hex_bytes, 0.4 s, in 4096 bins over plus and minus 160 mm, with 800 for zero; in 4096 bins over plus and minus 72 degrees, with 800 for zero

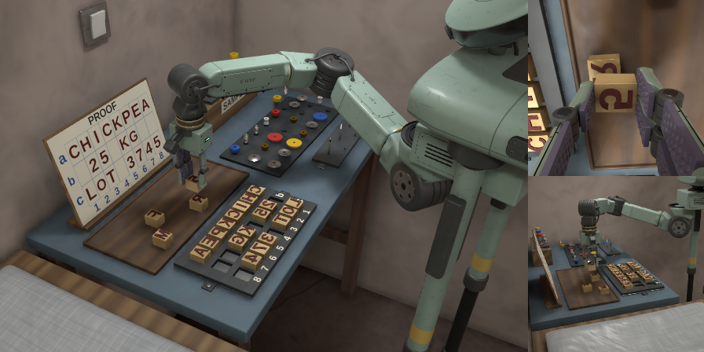R -151 764 1064, 0 100 1, -86 -1 52, 35. Base. Camera 852, 1 58 82, 100 -2 0

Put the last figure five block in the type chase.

AA33CD7FB8018037D8C32800800800
